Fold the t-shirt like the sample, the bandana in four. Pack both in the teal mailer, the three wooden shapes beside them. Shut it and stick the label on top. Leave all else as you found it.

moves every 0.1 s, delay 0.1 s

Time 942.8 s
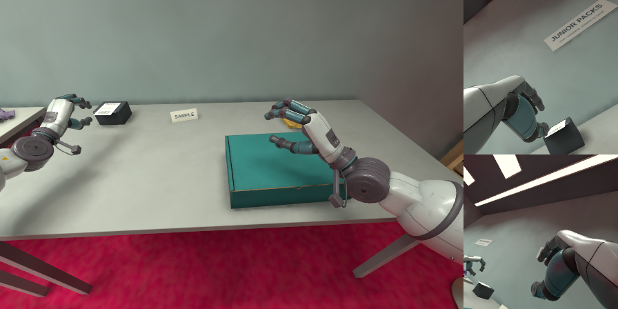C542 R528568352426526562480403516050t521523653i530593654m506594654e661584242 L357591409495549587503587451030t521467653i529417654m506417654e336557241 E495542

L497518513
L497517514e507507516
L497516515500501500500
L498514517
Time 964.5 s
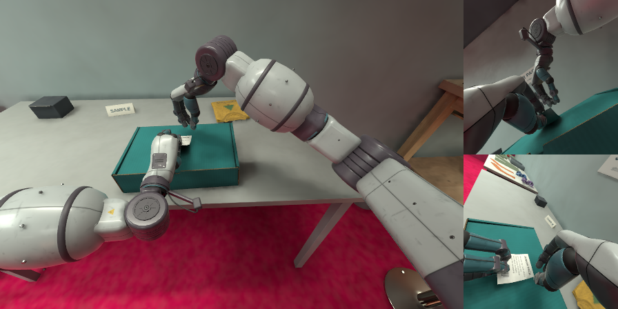C542 R460586382498600502418497557010t521543653i529574654m506573654e579577324 L456592360493550586505586450000t522451653i529435654m506434654e352565269 E495542

R485514495
R488514495
R492511497
R496507498
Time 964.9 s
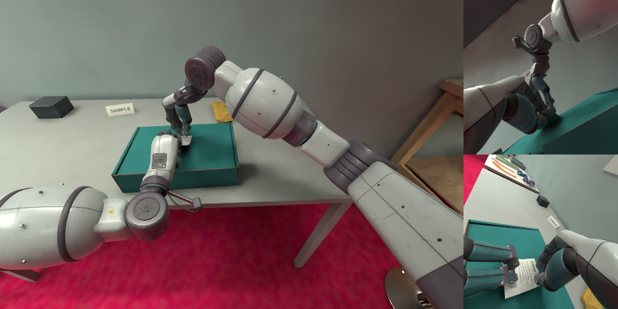C542 R455590380498600502418497557010t521543653i529574654m506573654e576580324 L456592360493550586505586450000t522451653i529435654m506434654e352565269 E495542

R498503499
hold
hold
hold
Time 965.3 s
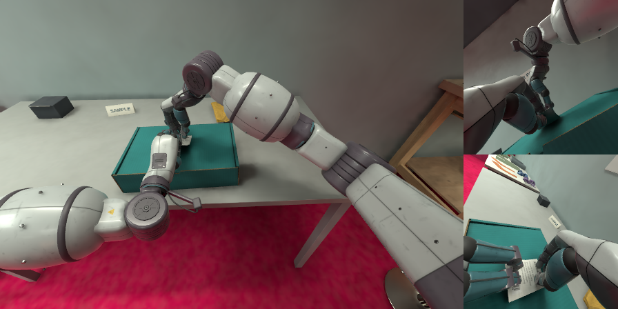C542 R454592380498600502418497557010t521543653i529574654m506573654e575581323 L456592360493550586505586450000t522451653i529435654m506434654e352565269 E495542

R500501500
R500503500
R500505500
R500505500
R500504500
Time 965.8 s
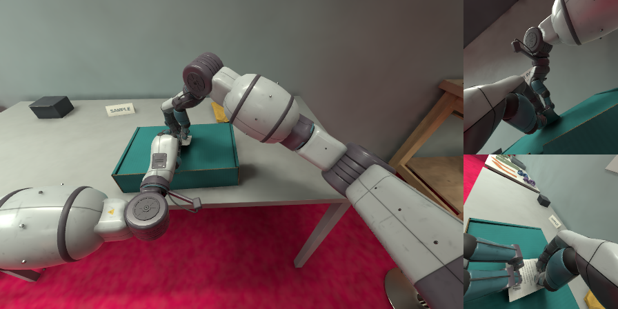C542 R454594379497600502418497557010t521543653i529574654m506573654e575581323 L456592360493550586505586450000t522451653i529435654m506434654e352565269 E495542

R500503500
R500503500
R500503500
R501503500
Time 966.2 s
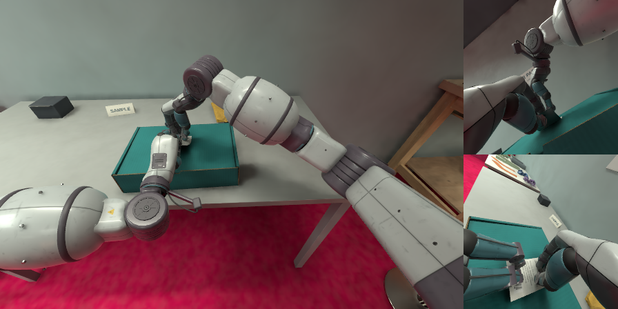C542 R454595379497600502418497557010t521543653i529574654m506573654e575582323 L456592360493550586505586450000t522451653i529435654m506434654e352565269 E495542

R500504501
R500504501
R500500500
hold
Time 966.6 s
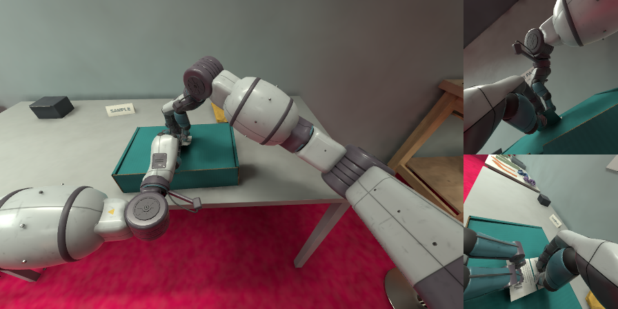C542 R454595380498600502418497557010t522543653i529574654m506573654e575582323 L456592360493550586505586450000t522451653i529435654m506434654e352565269 E495542

hold
hold
hold
hold
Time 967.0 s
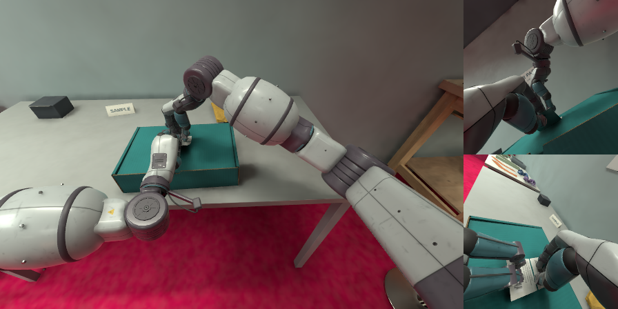C542 R454595379497600502418497557010t522543653i529574654m506573654e575582323 L456592360493550586505586450000t522451653i529435654m506434654e352565269 E495542

Lt501491497m500504499
R500501501499500499500
R499502502498500498500t499499500
R499502502498500497500
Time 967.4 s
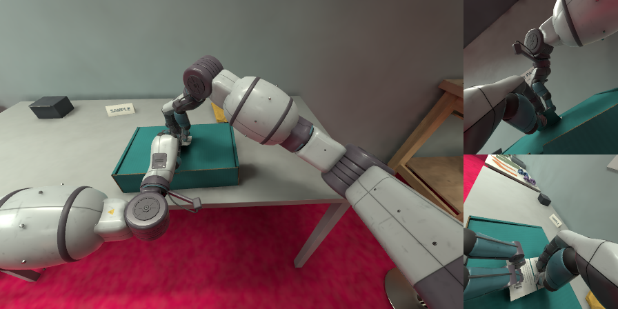C542 R454595380499600501418499558010t522543653i529574654m506573654e574582323 L456592360493550586505586450000t522451653i529435654m505434655e352565269 E495542

R499502502498500497500
R499503502498500497500
R499503502498500497500
R500503501498500497500
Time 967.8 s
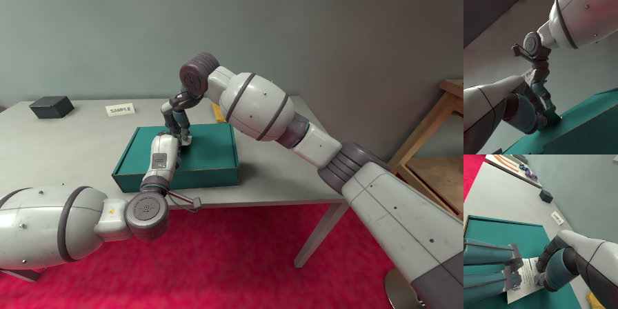C542 R453595380503600498418504558010t521542653i530573654m506573654e572580324 L456592360493550586505586450000t522451653i529435654m505435655e352565269 E495542

hold
Ri501501501m499500501
Rt500501500
hold
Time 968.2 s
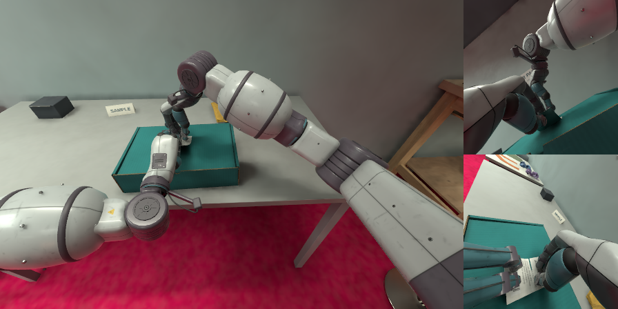C542 R453595380504600497418505558010t521542653i530573654m506573654e571579325 L456592360493550586505586450000t522451653i529435654m505435655e352565269 E495542

Ri500501501
hold
Rm500501501
hold
Rm501502500
Ri500502500 Lt500492497i500507497m500503498
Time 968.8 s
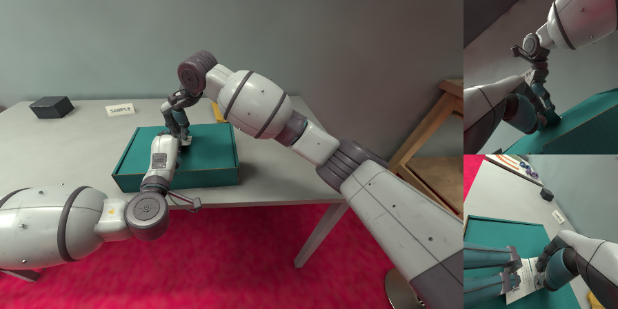C542 R453595380504600497418505558009t521543653i530572655m505573655e571579325 L456592360493550586505586450000t522451653i529435654m505435655e352565269 E495542

L500499501t500497499i500503499m500501499
L500498502t500501500i500499500m500499500
Rm499500500 L500497502
Ri499502501 L500498502t500501500i500499500m500499500
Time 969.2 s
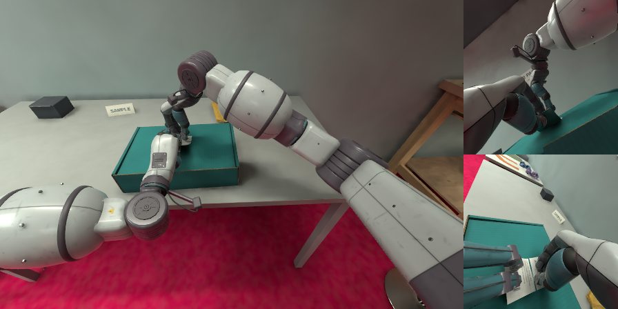C542 R453595380504600497418505558010t521543653i530573654m506574654e571579325 L456591361493550586505586450000t521452653i529434654m505434655e352564269 E495542

R500503501 L500498502t500501500i500499500m500499500
Lt500503500i500498500m500497500
Ri500503500 L500498499t500507500i500494500m500493500
L500497495t500509500i500493500m500492499
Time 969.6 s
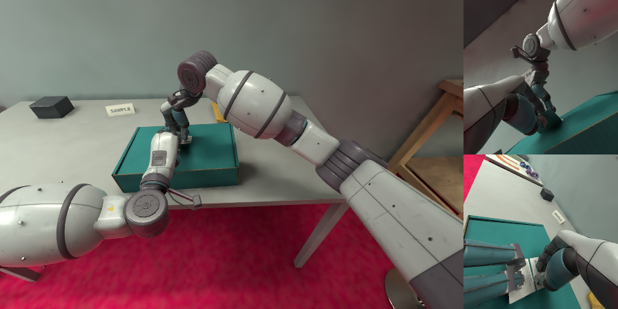C542 R453595380504600497418505557009t521543653i529572655m505574654e571579325 L456591361493550586505586450002t521454653i529433654m505432655e352564269 E495542

Rm501500500 L500494491t500508500i500494501m500494500
R501503500i500504501 L501493487t500505500
L502492486i501498500
L502492486m501500500e497496498
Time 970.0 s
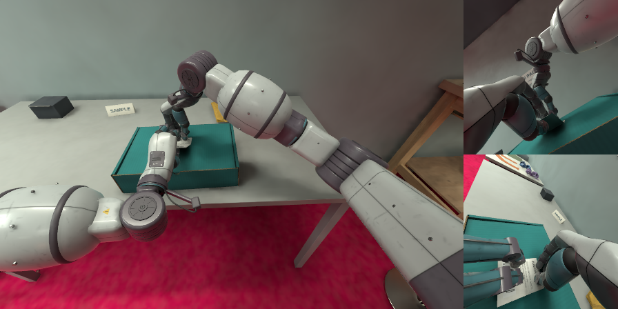C542 R453595380504600497418505557010t521543653i530573654m506574654e571579325 L456588357493550586505586450019t521465653i529426655m505425655e351564268 E495542

L501494490t500499500
Lt500498500
Ri501501501
Lt500497500
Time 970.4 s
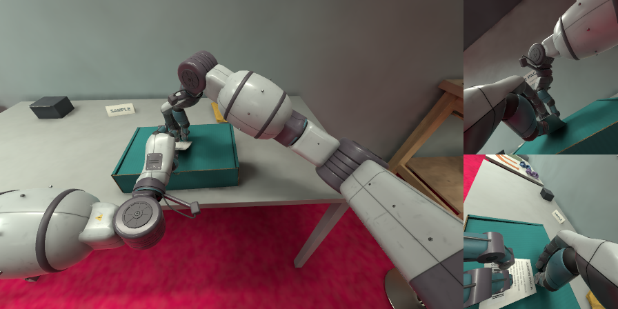C542 R453595381504600497418505558010t521543653i529574654m506574654e571579325 L457586354493550586505586450019t521464653i530425654m506425655e350563268 E495542

R500503500
Ri500501501 Lt500498500
hold
Lt500499500
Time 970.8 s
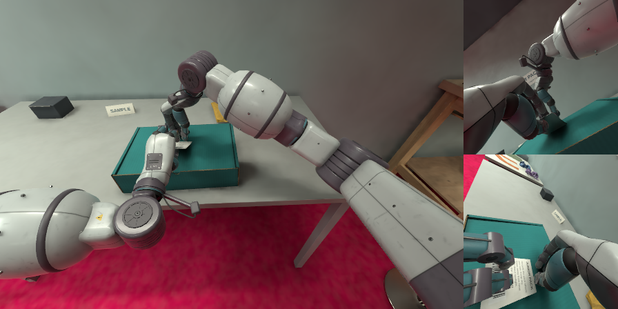C542 R453595381504600497418505558010t521543653i530574655m506574654e571579325 L456586354493550586505586450016t522461653i530425654m506425655e350563268 E495542

hold
R500503500i500500501m500499500
R500501499i500500501 L500501500499500500500
R500498499t500503500i500497499m500498500 L500502500498500500500
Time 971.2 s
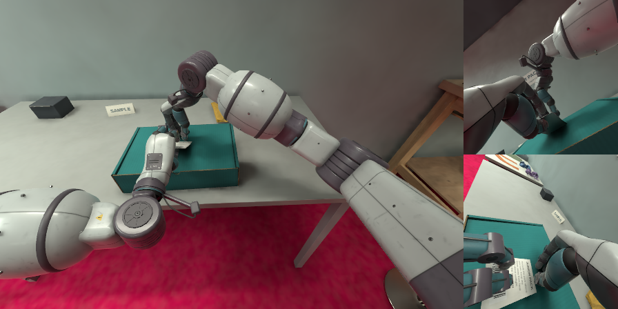C542 R453595380504600497418505558009t521543653i530573656m506573654e571579325 L456587354493551586505586449015t522460653i530425654m506425655e350563268 E495542

R500495498t501503499i500496498m500499500 L500504500497500500500
R499492497t501507498i500493497m500498499 L500504499496500500500
R500493495501500501500t501510497i500493498m500497499 L500505499496500499500
R500495493t500500501i500501501m500498500 L500504499496500499500t499500500
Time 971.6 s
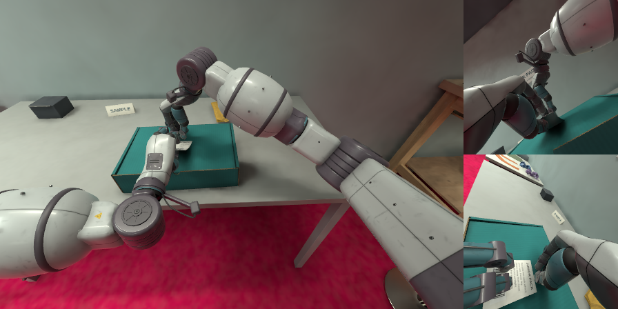C542 R453592379504600497418505558000t522549652i530566653m506571654e571578325 L457588354493555583505584445015t522460653i530425654m506425655e350563267 E495542

R501497492501500501500t500499500i500501500m499500500 L500504499496500500500
R501498491t499495501i500503501m500501501 L500503500496500500500
R502500490500500501500t500498501m500500501 L500504500496500500500
R501501490500500501500 L500504500496500500500t500501500
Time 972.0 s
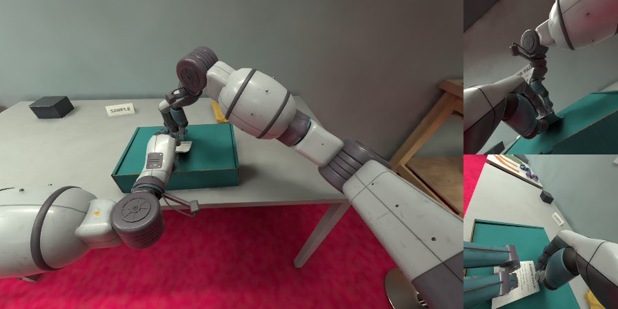C542 R454592375503600498418503558003t521546653i530569654m506571654e573579324 L456590353493560580506580441015t521460653i530425654m506425655e350562267 E495542

R501503491m500499500 L501503500495500499500
R500504491 L501503500496500499500e500494503
R500504494 L500502500497500500500e500495502
R500503496
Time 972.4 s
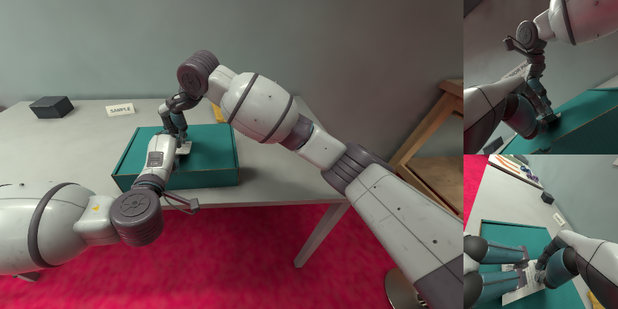C542 R454593372502600498418503558003t522546654i530570655m506570655e575581323 L457592353494564577506577437016t521461653i530425654m506425655e350561268 E495542

L500501500499500500500
hold
L500500500
Lt501500500
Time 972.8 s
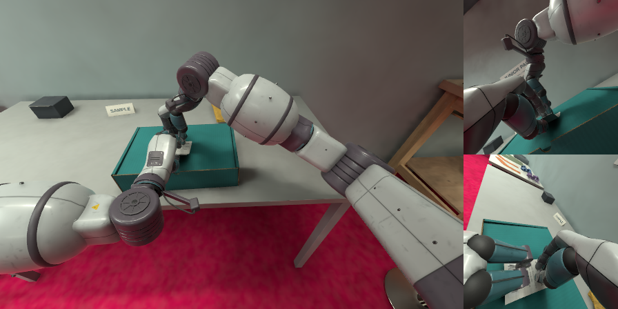C542 R454593372502600498418503558003t522546654i530570655m506570655e575581323 L457592353493564576506576436016t521461653i530425654m506425655e350561268 E495542

R500501500
R500503500 Lt501499500
R500505499
R500505500
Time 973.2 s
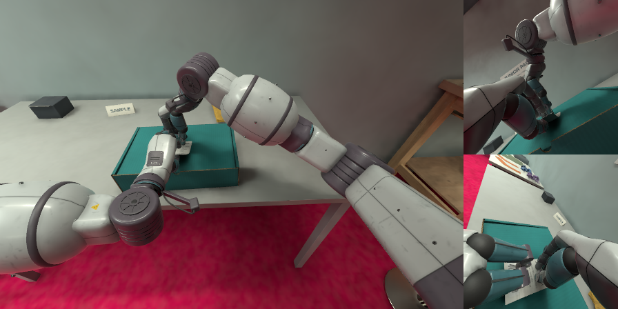C542 R454594371502600498418503558003t522546654i530570655m506570655e575582323 L457592353493564576506576436016t521461653i530425654m506425655e350561268 E495542

R500504500
hold
hold
hold
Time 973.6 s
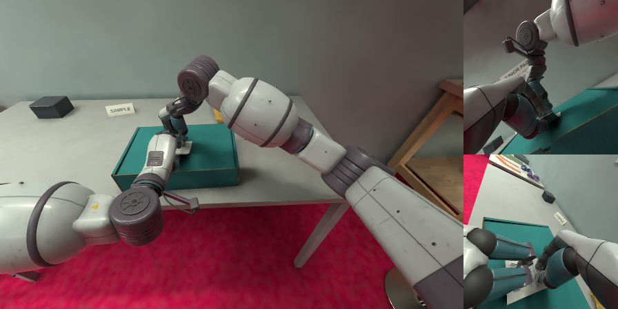C542 R454595371502600498418503558003t522546654i530570655m506570655e575582323 L457592353493564576506576436015t522461653i530425654m506425655e350561268 E495542

hold
R500501500 Lt500501500
R500503500
R501505500 Lt499501500
hold
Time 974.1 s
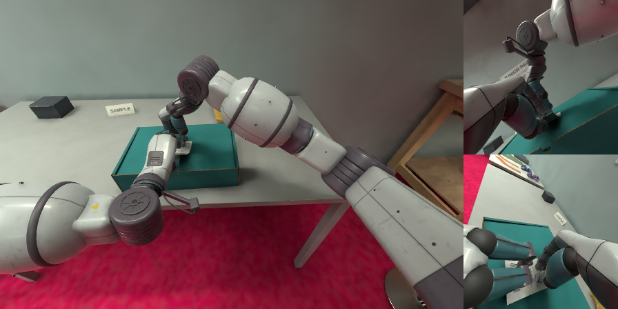C542 R454595372502600498418502558002t522546654i530569654m506570654e575583323 L457592353493564576506576436016t522461653i530425654m506425655e350561268 E495542

R501505500
R500506500
hold
Lt499500500
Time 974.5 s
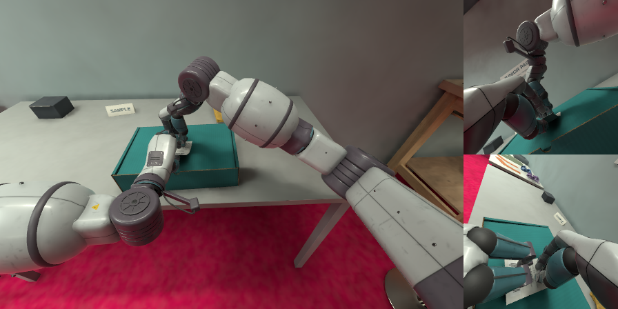C542 R454595372501600499418502558002t522546654i530569654m506569654e575583323 L457592353493564576506576436016t521461653i530425654m506425655e350561268 E495542

R501505500
hold
Ri500501501
hold
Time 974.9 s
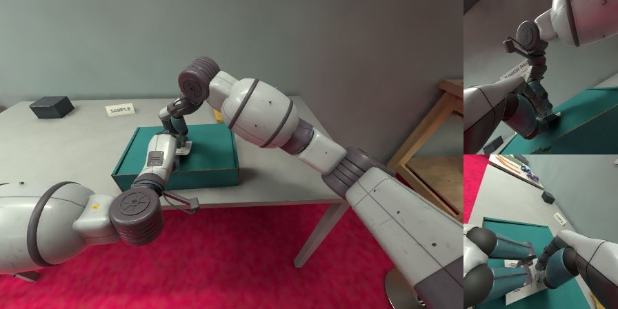C542 R454595372501600499418502558002t522546654i530569654m506569654e575583322 L457592353493564576506576436016t521461653i530425654m506425655e350561268 E495542

Lt500499500
R500506500i500502500
hold
hold
